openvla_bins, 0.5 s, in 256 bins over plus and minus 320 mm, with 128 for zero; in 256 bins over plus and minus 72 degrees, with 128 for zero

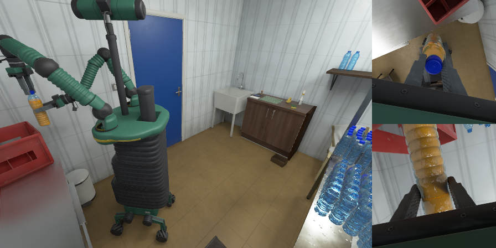R -932 -95 980, -83 44 -33, 52 41 -75, 52. L -932 -192 926, -2 88 48, -11 -47 87, 30. Base. Camera 891, 2 -88 -47

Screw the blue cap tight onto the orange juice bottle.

128 128 128 128 128 128 102 128 128 128 128 128 128 3 153 128 119
